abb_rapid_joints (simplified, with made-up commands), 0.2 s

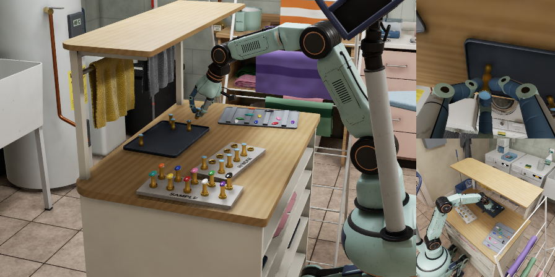R joints 15 12 86 4 42 -79, 596 -156 935, 43 -13 -89, 44 89 9, 7, tips 0 -12 146, 11 7 146, -9 5 145. Torso joints 82. Base. Camera -60 1735 1600, 29 -89 -36, -95 -31 0
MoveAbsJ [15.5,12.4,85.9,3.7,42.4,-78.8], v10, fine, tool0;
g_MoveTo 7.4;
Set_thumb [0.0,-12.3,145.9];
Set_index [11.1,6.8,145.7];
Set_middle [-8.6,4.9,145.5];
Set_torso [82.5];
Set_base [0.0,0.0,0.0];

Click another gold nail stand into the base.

MoveAbsJ [11.3,7.4,89.9,-0.3,43.7,-72.7], v300, fine, tool0;
g_MoveTo 0.0;
Set_thumb [0.0,-4.5,142.1];
Set_index [1.2,-0.3,139.7];
Set_middle [-0.5,0.0,140.7];
Set_base [-0.1,0.0,0.0];
